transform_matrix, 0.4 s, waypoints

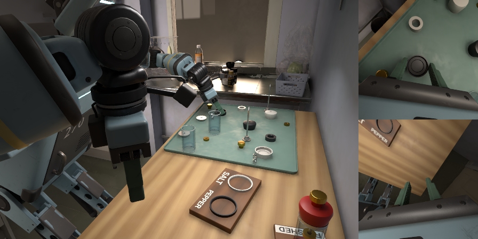R 438 -351 1041, 0 0 -100, 49 -87 0, 39. L 523 439 848, 48 14 -86, 27 -96 0, 55. Base. Camera 579 -619 1272, -22 89 -41, 98 21 -5
right matrix: 0.871 0.491 -0.001 0.438 0.491 -0.871 -0.003 -0.351 -0.003 0.002 -1.000 1.041; gripper: 0.039
left matrix: 0.833 0.272 0.482 0.523 0.233 -0.962 0.140 0.439 0.502 -0.004 -0.865 0.848; gripper: 0.055
base: 0.000 0.000 0.000

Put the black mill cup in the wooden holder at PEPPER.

left matrix: 0.833 0.272 0.482 0.523 0.234 -0.962 0.140 0.439 0.502 -0.004 -0.865 0.883; gripper: 0.050
